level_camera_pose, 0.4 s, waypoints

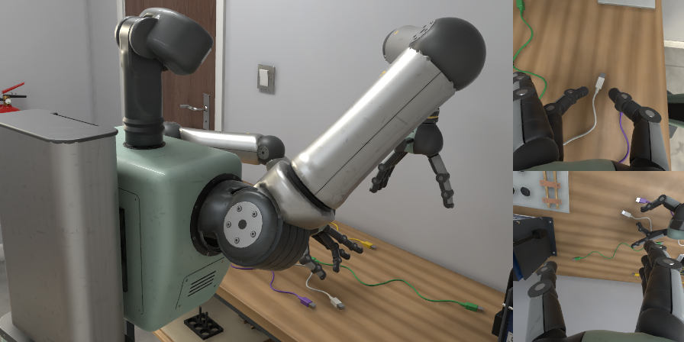R 334 348 989, 0 100 0, -79 0 62, 126, tips 0 -75 145, 23 74 147, 0 74 147, -23 74 147. L 187 570 1057, 44 77 -46, -74 2 -67, 29, tips 0 24 144, 23 -99 132, 0 -23 146, -23 -97 134. Base. Camera 1427, 1 30 95, 100 -4 0
R584587497500600500421500562126t500500500i500500500m500500500r500500500 L547642514544577454426502433029t500500500i500500500m500500500r500500500 B500500500

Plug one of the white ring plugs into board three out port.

L550653510544577454426502433030i500496496r500496497
